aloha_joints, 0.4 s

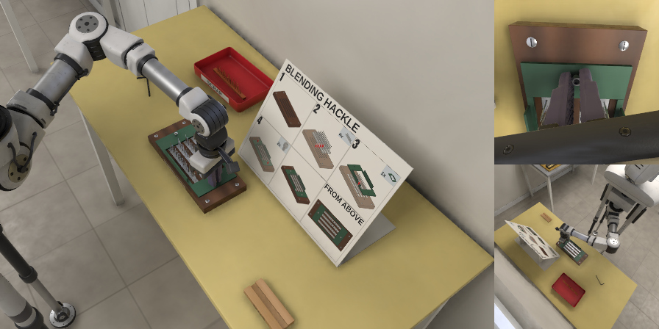R joints -34 104 95 114 79 80 -3, 657 -172 43, 0 1 -100, -97 -26 0, 9. Torso joints 558. Base. Camera 298 -818 1008, 37 51 -78, 81 -58 0
[-0.595, 1.816, 1.659, 1.985, 1.382, 1.401, -0.052, 0.08, 0.558, 0.000, 0.000, 0.000]

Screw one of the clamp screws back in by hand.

[-0.601, 1.759, 1.621, 1.987, 1.421, 1.453, 0.891, 0.00, 0.558, 0.000, 0.000, 0.000]
